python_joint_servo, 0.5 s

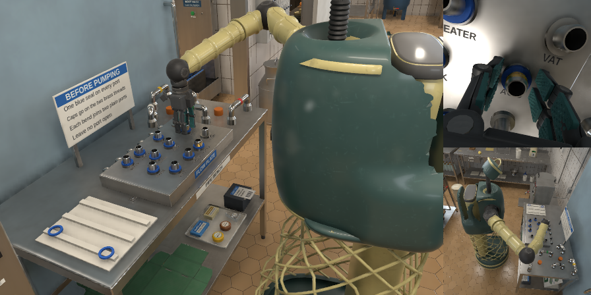R joints 107 62 64 124 90 77 -109, 595 -282 70, -1 0 -100, -19 -98 0, 48. Torso joints 629. Base. Camera 51 925 750, 27 -81 -51, -96 -28 -6
arm.servo_j([1.868, 1.091, 1.113, 2.173, 1.579, 1.339, -1.900])
arm.gripper.move(0.048)
torso.move(0.629)
base.move(0.000, 0.000, 0.000)

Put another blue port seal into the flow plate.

arm.servo_j([1.870, 1.095, 1.120, 2.175, 1.585, 1.348, -1.902])
